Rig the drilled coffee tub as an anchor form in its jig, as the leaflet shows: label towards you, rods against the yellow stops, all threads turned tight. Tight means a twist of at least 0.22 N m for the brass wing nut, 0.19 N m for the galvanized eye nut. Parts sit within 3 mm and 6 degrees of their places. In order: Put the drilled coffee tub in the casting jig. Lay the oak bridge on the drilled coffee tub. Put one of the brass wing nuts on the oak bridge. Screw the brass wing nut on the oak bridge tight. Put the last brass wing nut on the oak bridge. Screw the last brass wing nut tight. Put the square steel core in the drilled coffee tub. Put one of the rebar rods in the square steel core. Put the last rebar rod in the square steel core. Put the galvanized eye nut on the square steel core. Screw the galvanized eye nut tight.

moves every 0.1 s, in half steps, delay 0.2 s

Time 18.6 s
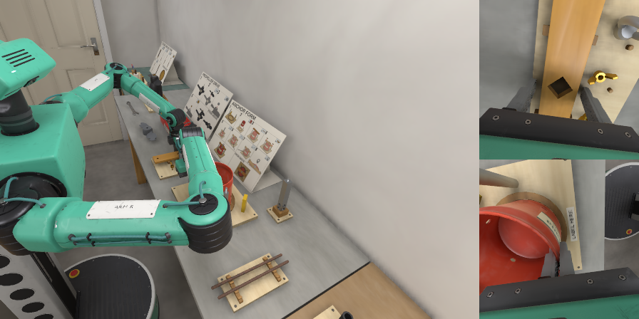C535 R473661426501600500412501452003e492600335 L441687511501600499548499412073e363603554

hold
L498498498500500500460
R498500498 L498498498500500500460
L498498498502500500460
L498498498502500500490
R498500498500500500529 L500498498500500500490
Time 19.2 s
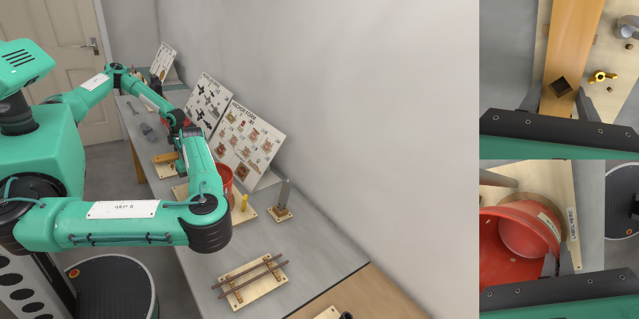C535 R473661426501600500412501452003e492600335 L441687511501600499548499412051e363603554

L500498498500500500490
hold
hold
R498494496 L498494498
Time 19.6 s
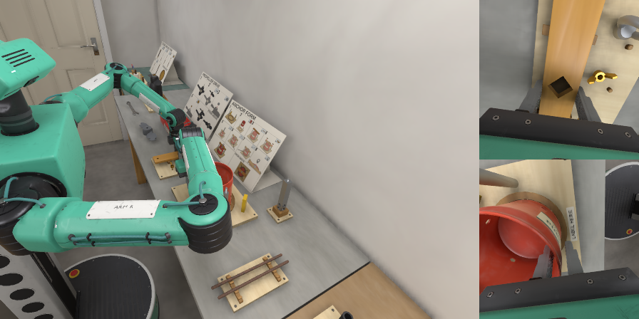C535 R473662426501600500412501452032e492600335 L441687511501600500548499413051e363603554

R498474496 L500472496
R500448498 L502444492
R500420496 L509422480500492500500e510466492
R504406492 L517416465500480500500e526458487
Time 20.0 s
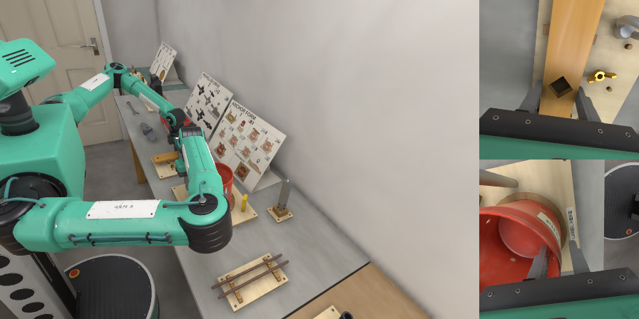C535 R473658426501600500412501452032e491598334 L442683511501600500548499413051e363601554

R527408479 L528424449500470500500
R551426466 L534434439500464500500
R574450453 L538440435502460500500
R586470445500500500503e492498446 L540442433502460500500
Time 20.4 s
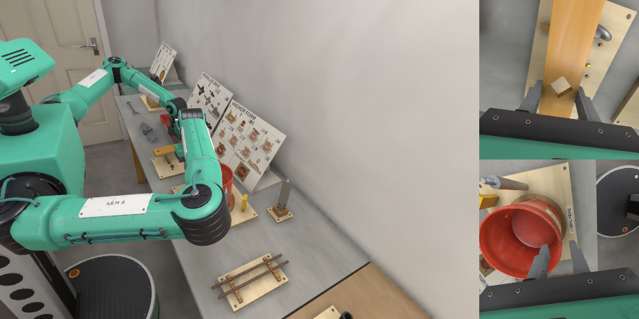C535 R475642425501600500412501452032e490591332 L445669505501600499559499419051e367595552

R590480441 L538442433500460500500
R588482443 L538440431500460498500e559456462
R588486445 L540440429500460498500e562454456
R590490443 L543438425500460500500e566456450
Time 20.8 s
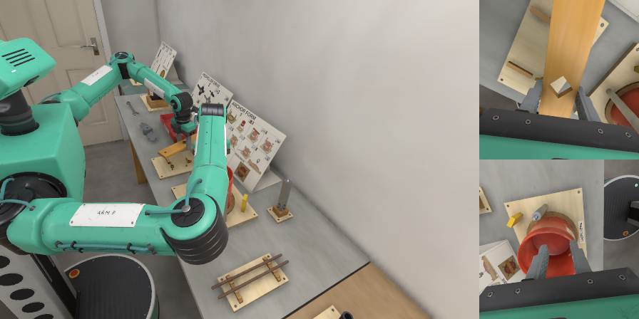C535 R494634412500600500412500452035e487591319 L454656490500600500582500443051e382584544

R590496443 L543446425500462500500e564462448
R588502443500500498503 L542456429500462500500e560466446
R588506443 L538468433500460498500e556472448
R590506443 L536478437500460498500e552478450
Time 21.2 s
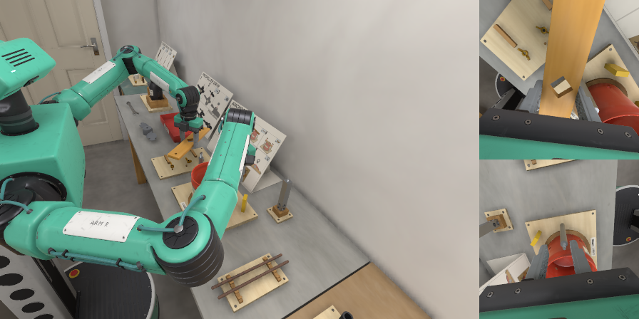C535 R511632402500600500412500452035e486592313 L462645476500600500594500465051e392577536

R590506445 L538488437500460498500e552482448
R588506445 L540494435500460500500e556488442
R590506445 L545496428500460498500e558490436
R590506445 L549498420500462498500e561492428
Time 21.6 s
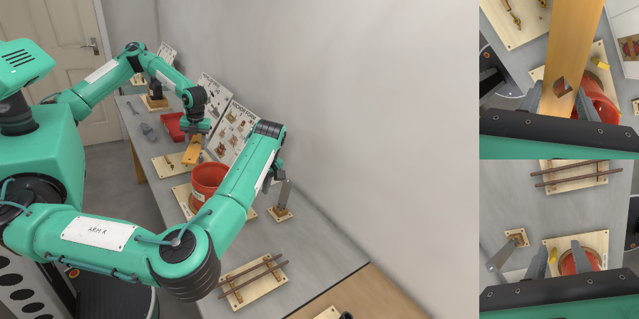C535 R533634389500600500412500452038e486595309 L472641461500600500600500498051e406571521

R582504449 L551500412498464498500e565496420
R572504454 L553502410498466498500e563500414
R555502468 L547502420500466498500
R537500481 L538504437500468498500
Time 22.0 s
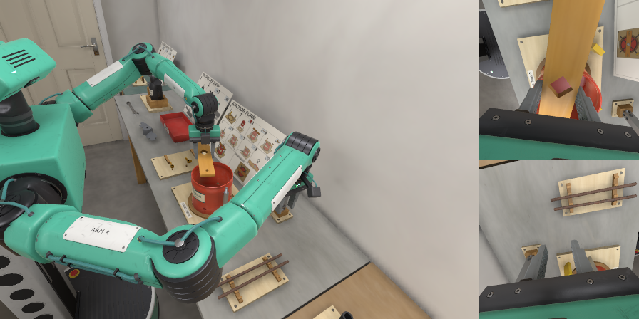C535 R549636378500600500412500452038e486596310 L481641446499600500597501522051e415569509

R516496493 L521502463500474498500
L508500486500482498500
R496496502498500498500 L500498498
hold
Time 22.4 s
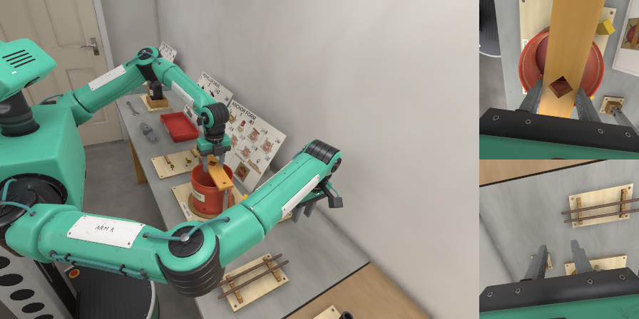C535 R558637373500600500412500452038e487597313 L490642432499600500590500544051e424569496

L498498502500500500500
hold
hold
hold
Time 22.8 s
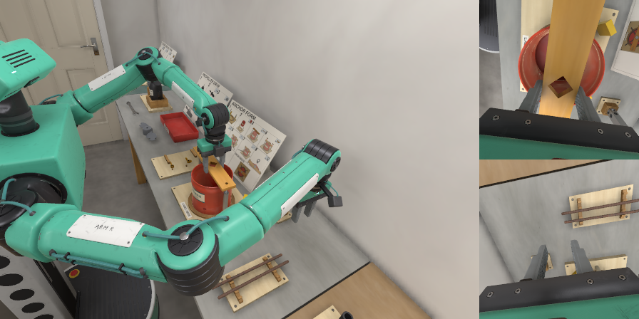C535 R558637373501600499412500452038e487597313 L490642431500600500588500547051e424569495

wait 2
R496496504 L494498504
R496496506
L496498504
R496496502
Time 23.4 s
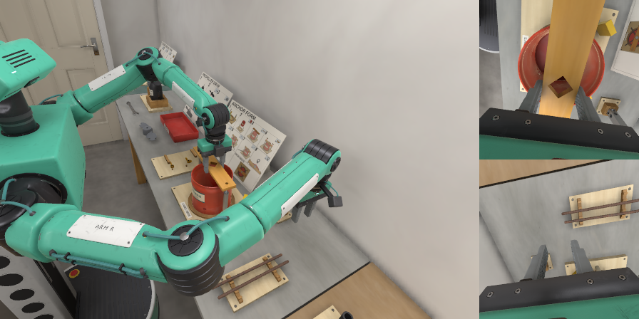C535 R558637373501600499412500452038e487596313 L490642432500600500588500547051e424569495

hold
hold
L498504502
L498514504498498500500
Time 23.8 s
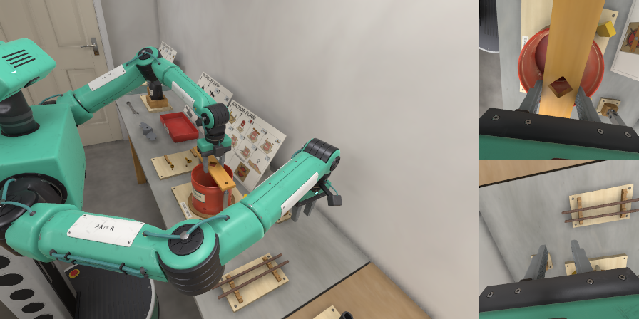C535 R558636373501600499412500452038e487596313 L490642432500600500588500547051e424569495

L496522506
L496528504
L496528502
L496526500
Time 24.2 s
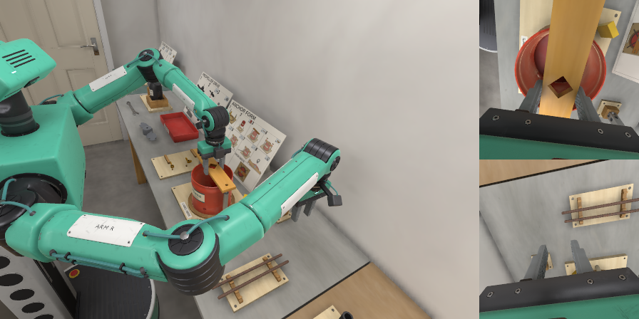C535 R558636373501600499412500452038e487596313 L490647433500600499588501548051e425571496

L496518500
hold
hold
hold
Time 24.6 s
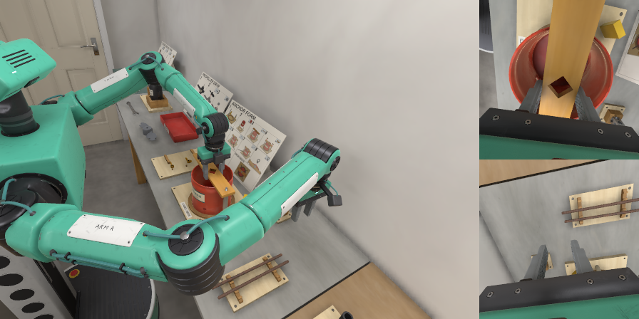C535 R558636373501600499412500452038e487596313 L490651432500600499588501548051e425573497

L498498502500500500519
hold
hold
hold
L496488502
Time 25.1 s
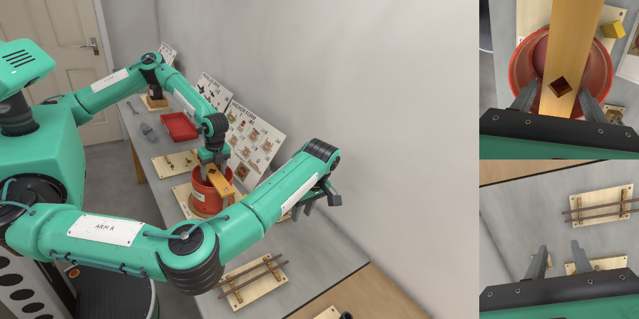C535 R558636373501600499412500452038e487596313 L490651433500600499588501548070e426573497

L496464502
L489444516500498498495
L474438545500494500500e465468531
L459450575500490500494e450470554
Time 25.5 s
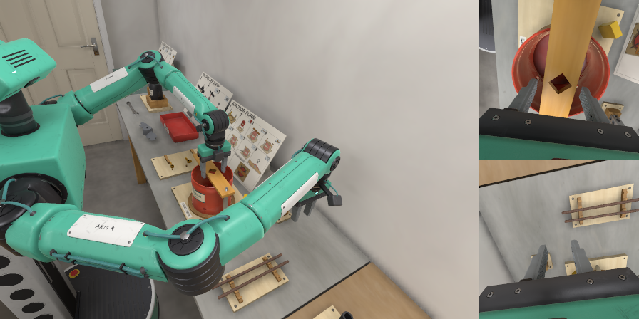C535 R558636373501600499412500452038e487596313 L490646433500600499588501548070e425572497

L451472594500488500500e444482570
L446492600500486500493e439494578
L446500602500486502500e437502576
L446506600500486502494e435506572
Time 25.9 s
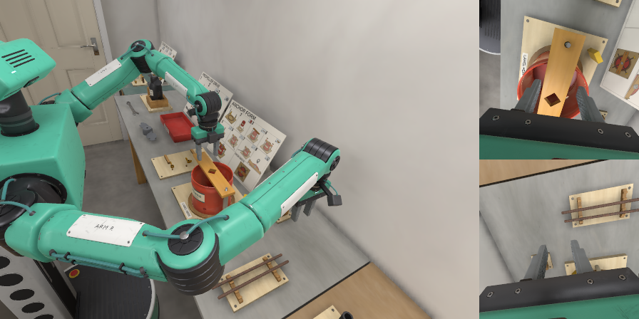C535 R558636374501600499412500452038e487596313 L480638451501600499583500556052e411565512

L446514600500484500500e434512570
L447526598500484500493e436518566
L451542592500486500500e444526558
L455556586500486502494e450532552
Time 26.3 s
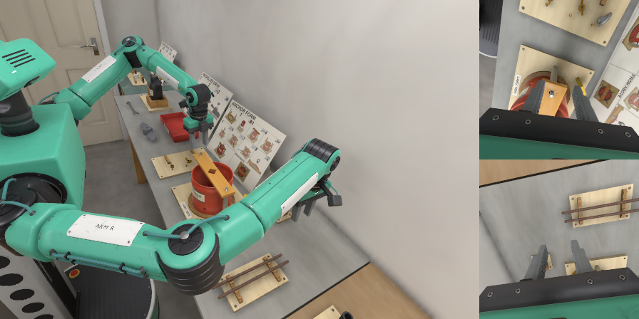C535 R558636373501600499412500452038e487596313 L470642472500600499576500564039e396567527

L457568581500486502500e456536547
L459574575500486500494
L459578573502486500500
L462580567502486500494e467554539
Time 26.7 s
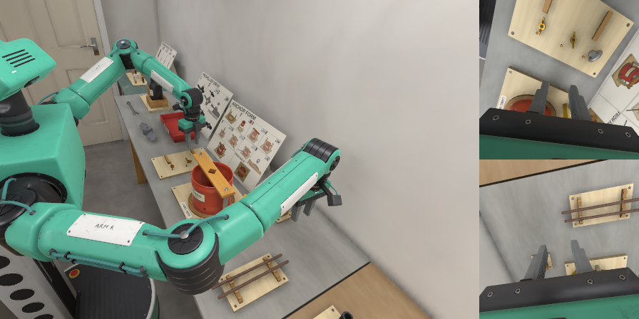C535 R558636373501600499412500452038e487596313 L461656489500600499569501572027e385574538

L468582555500488500500e475568537
L477578539500488500497e487562528
L487560522500490500500e502538512
L494540508500494500500
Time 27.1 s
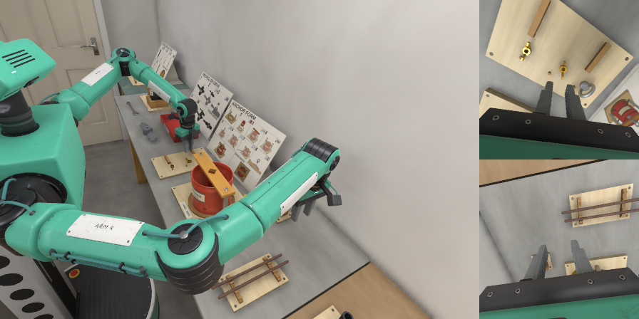C535 R558636374501600499412500452038e487597313 L455673501500600499562501578018e379586545

L498516500
hold
hold
L498498500
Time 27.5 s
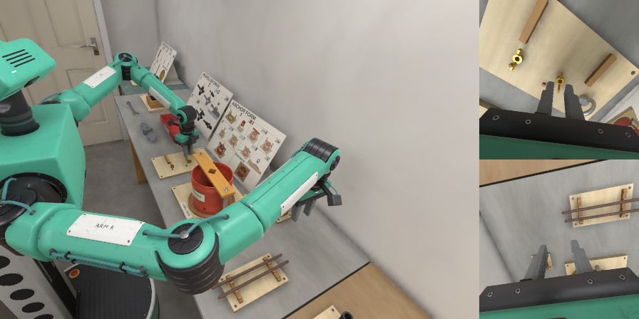C535 R558636373501600499412500452038e487596313 L455678502500600499560501580018e379589546

hold
hold
L500500498
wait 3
L500512500502498498500
L502526500
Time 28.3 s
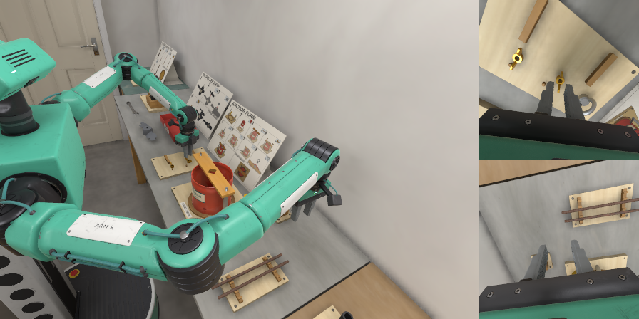C535 R558636374501600499412500452038e487596313 L455678502500600499560501580018e380589546

L502532500
L500526500e510524502
L498516500e508524502
Le506512500
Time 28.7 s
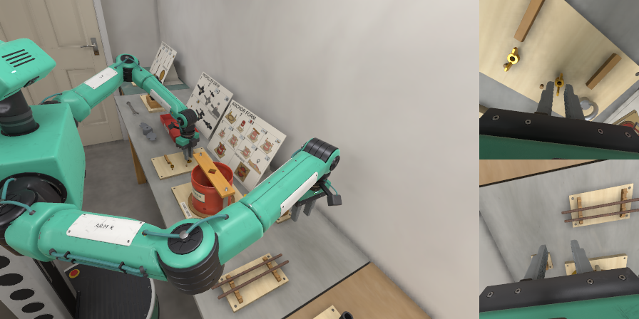C535 R558636373501600499412500452038e487596313 L456684502500600500559500580018e382592546

hold
hold
L498498498500500500482
hold
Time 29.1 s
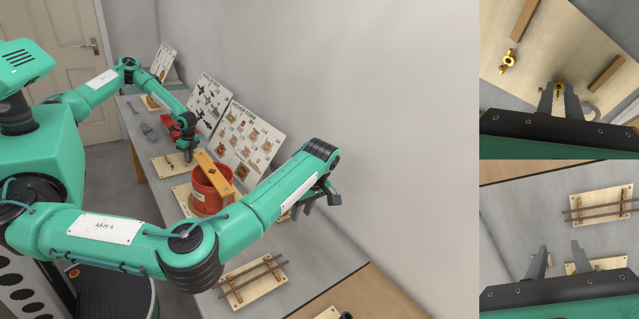C535 R558636374501600499412500452038e487596313 L455685502500600500559500581018e382593546

hold
hold
L498494500
L500472496
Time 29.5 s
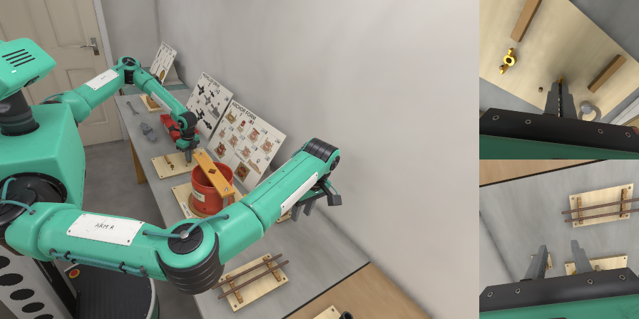C535 R558636373501600499412500452038e487596313 L455685502500600500559500581003e382593546

L504446488
L513426466
L524416447
L532412435e543454465
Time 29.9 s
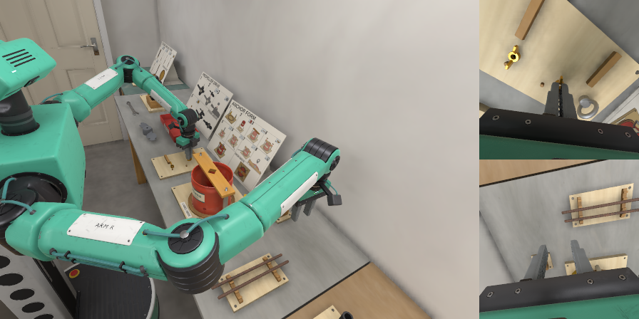C535 R558636374501600499412500452038e487596313 L456680501501600500559500581003e381591546

L534410435e543452461
L532412435e541456459
L532412435e541460457
L532414431e544460453
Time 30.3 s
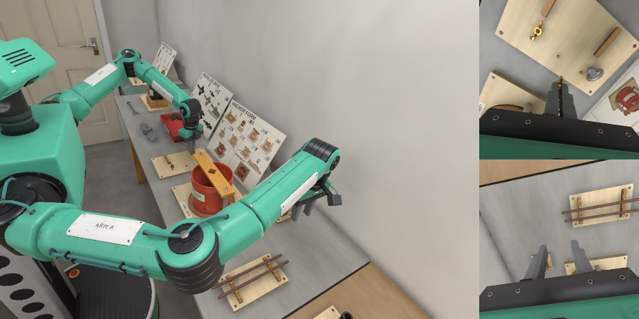C535 R558636373501600499412500452038e487596313 L462662489500600500559500580003e388581540

L534418429500498500500e546460450
L537428421e552466444
L541442415e558474438
L545464410e564482430
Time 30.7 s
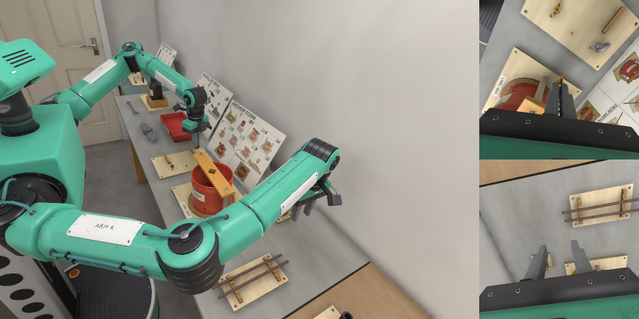C535 R558636373501600499412500452038e487596313 L470642473500600500559500581003e399570527

L549480404e569490424
L549490400e571498420
L549494400e567504418
L547496402e563508416
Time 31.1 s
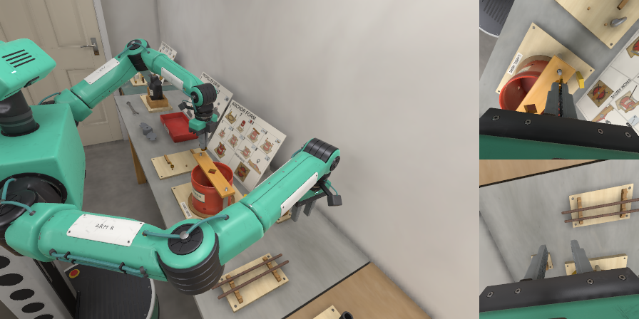C535 R558636373501600499412500452038e487597313 L479636456500600500559500581003e409567516

L547498402e559512412
L550498400e557516406
L547500402e551520404
L545502408
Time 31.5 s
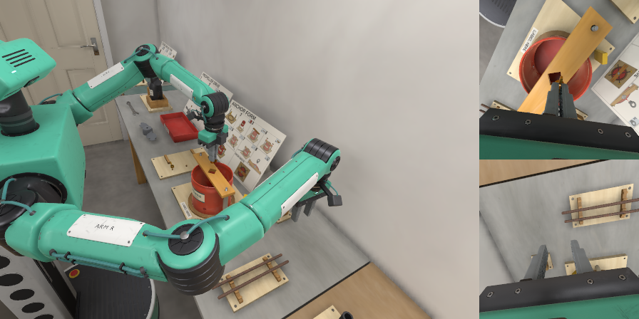C535 R558636373501600499412500452038e487596313 L491635432499600500559501581003e425569492

L541506415
L530512439
L517516463
L506510486
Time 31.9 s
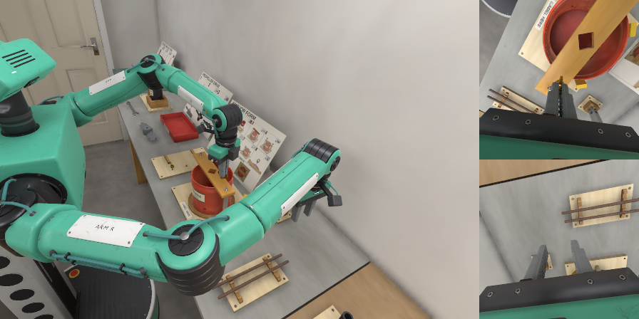C535 R558636373501600499412500452038e487596313 L501636413499600500559501581003e433573474

hold
L496498502
hold
hold
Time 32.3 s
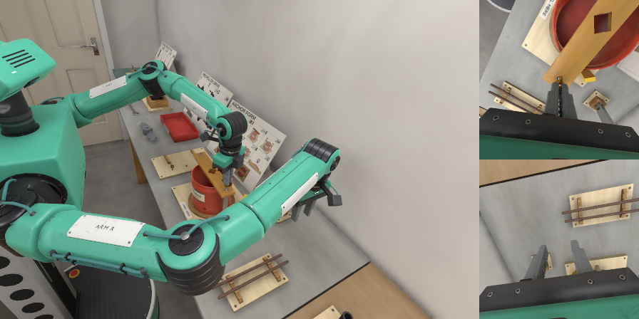C535 R558636373501600499412500452038e487596314 L503638409499600499559501581003e434575472

hold
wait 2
L496498502
L496496504
hold
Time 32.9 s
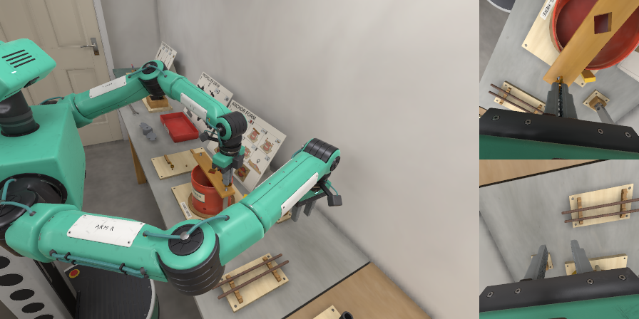C535 R558636373501600499412500452038e487596313 L503638409500600499559501581003e434575472

L496498502
hold
hold
L498504500
L498510500
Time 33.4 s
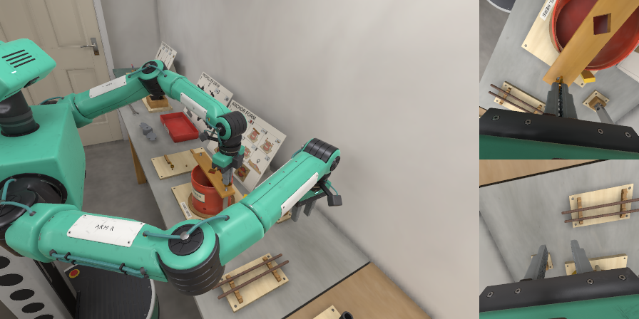C535 R558636373501600499412500452038e487596313 L502638410500600500559501581003e434574473

L498512502500500502500
L498512502
L498512502500500500500
L496510500
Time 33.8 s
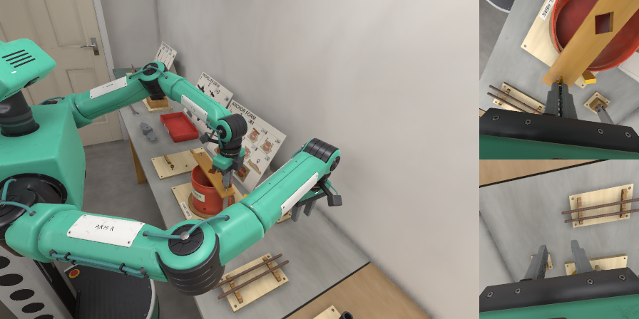C535 R558636373501600499412500452038e487596313 L503640410499600500559501581003e434576473

L496504502
hold
hold
L496500502500500500540
L496500502500500500540
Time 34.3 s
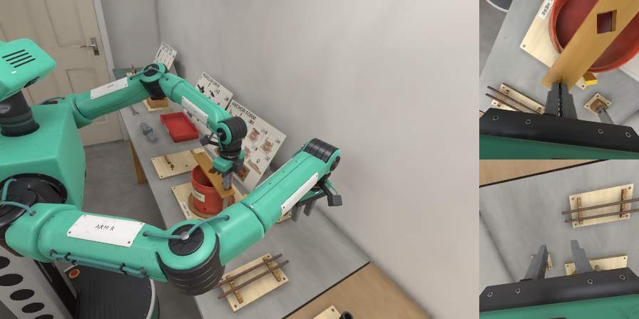C535 R558636373501600499412500452038e487596313 L503642410499600499559501581003e435577473

L498498500500500500526
L498498500
L494500498
L488504494498500498500
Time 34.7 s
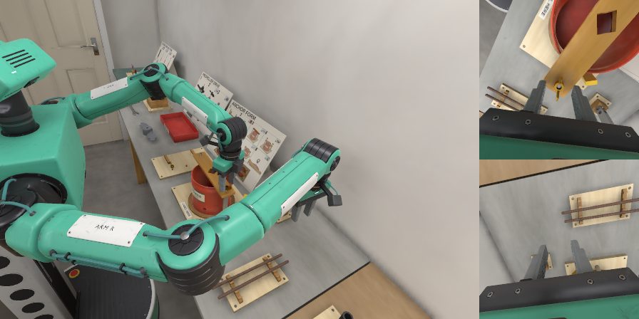C535 R558636373501600499412500452038e487596313 L503642410499600500559501581044e435577473

L495504482
L509500466
L508498456
L489498458
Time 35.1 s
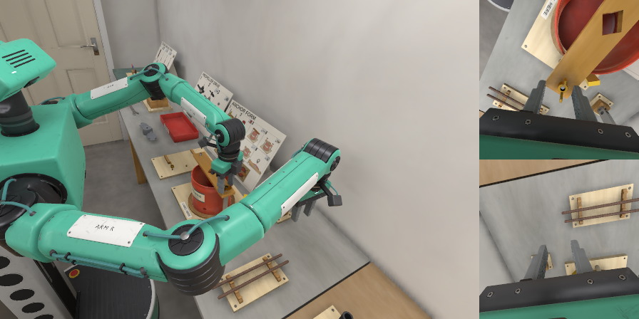C535 R558636374501600499412500452038e487596313 L502643407500600499559501581043e436578470

L467498473
L448498492
L447498516
L459498539e484482543
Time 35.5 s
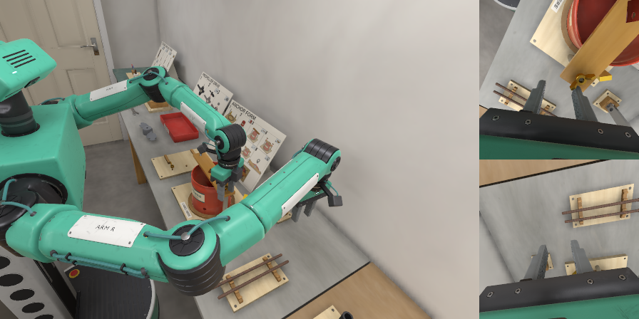C535 R558637373501600499412500452038e487596313 L501644400500600499559501581044e436577467

L482498547
L508500546
L529500529
L544500509
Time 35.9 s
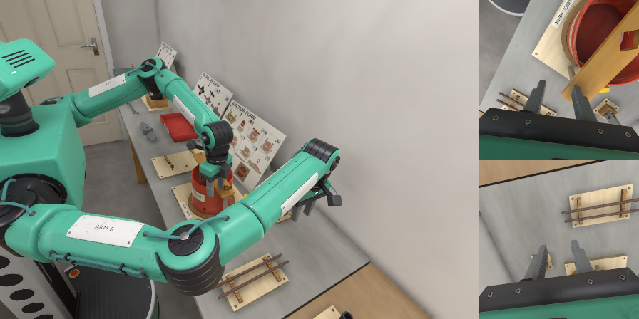C535 R558636373501600499412500452038e487596313 L494644406500600499559501581043e433573476

L547500486
L535500461
L512498454
L483498457
